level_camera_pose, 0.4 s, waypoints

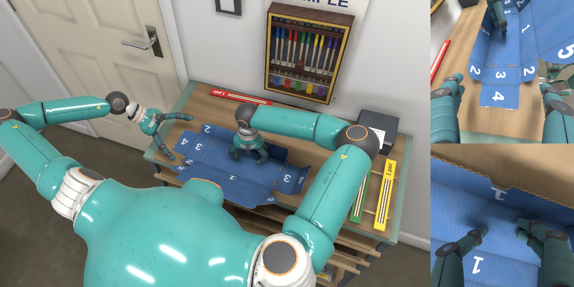R 22 977 580, 0 100 0, 100 0 -7, 47, tips 0 -33 145, 12 32 146, -12 31 146. L -207 929 649, 71 70 -10, -37 24 -90, 126, tips 0 75 145, 12 -74 147, -12 -74 147. Base. Camera 1855, -8 83 55, 100 9 0
R506744395500600500600500493047t500500500i500500500m500500500 L448732412571570490463524410126t500500500i500500500m500500500 B500500500

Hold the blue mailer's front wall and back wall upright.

R505746395500600500600500493048t500500499 L448737409579561494467533411126i500501500
